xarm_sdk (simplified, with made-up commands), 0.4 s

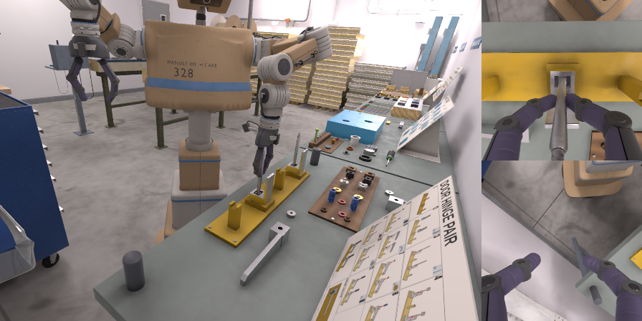R 357 -292 1146, 0 0 -100, 12 99 0, 50, tips 0 -33 146, 0 33 147. L 434 172 949, -1 -4 -100, -73 68 -2, 7, tips 0 11 145, 0 -12 146. Base. Camera 1115 -48 1311, -89 20 -42, 18 98 8
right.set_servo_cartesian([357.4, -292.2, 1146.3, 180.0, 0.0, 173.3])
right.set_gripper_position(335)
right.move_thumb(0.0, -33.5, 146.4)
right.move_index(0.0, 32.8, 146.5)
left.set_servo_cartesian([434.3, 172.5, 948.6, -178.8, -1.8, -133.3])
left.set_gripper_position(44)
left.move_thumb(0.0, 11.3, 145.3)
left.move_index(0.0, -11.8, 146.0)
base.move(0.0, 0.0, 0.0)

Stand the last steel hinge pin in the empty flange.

right.set_servo_cartesian([357.4, -291.8, 1146.3, 180.1, 0.0, 173.3])
right.move_thumb(0.0, -34.1, 145.6)
right.move_index(0.0, 32.6, 146.7)
left.set_servo_cartesian([434.0, 173.0, 939.2, -178.7, -1.9, -133.3])
left.set_gripper_position(0)
left.move_thumb(0.0, 1.0, 140.6)
left.move_index(0.0, 4.1, 138.4)
base.move(0.0, -0.1, 0.0)
